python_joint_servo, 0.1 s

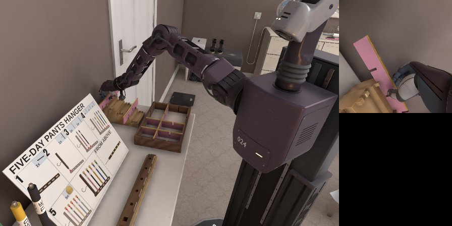R joints -27 114 -46 81 -10 -24 143, 300 -721 895, -5 -45 -89, 77 -59 25, 15, tips 13 26 105, 20 53 105, 5 53 105, -8 33 56, -18 33 50. Torso joints 645. Base. Camera 585 283 1467, -46 -70 -54, -85 52 6
arm.servo_j([-0.476, 1.982, -0.808, 1.412, -0.167, -0.414, 2.492])
arm.gripper.move(0.015)
arm.move_thumb(0.013, 0.026, 0.105)
arm.move_index(0.020, 0.053, 0.105)
arm.move_middle(0.005, 0.053, 0.105)
arm.move_ring(-0.008, 0.033, 0.056)
arm.move_little(-0.018, 0.033, 0.050)
torso.move(0.645)
base.move(0.000, 0.000, 0.000)

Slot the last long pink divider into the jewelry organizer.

arm.servo_j([-0.483, 1.966, -0.797, 1.404, -0.169, -0.418, 2.483])
arm.gripper.move(0.014)
arm.move_index(0.019, 0.052, 0.105)
arm.move_little(-0.018, 0.033, 0.049)
